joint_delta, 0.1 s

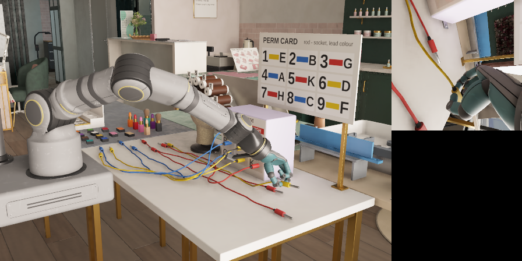R joints -115 -65 -129 84 -108 22 26, 584 -299 55, 9 -47 -88, 99 14 3, 2, tips 15 28 89, 16 49 91, 6 36 57. Torso joints 578. Base. Camera -204 -1055 486, 53 81 -25, 83 -55 0

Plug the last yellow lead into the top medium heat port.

R560549540575678440252498t501510496i501489494m500500497
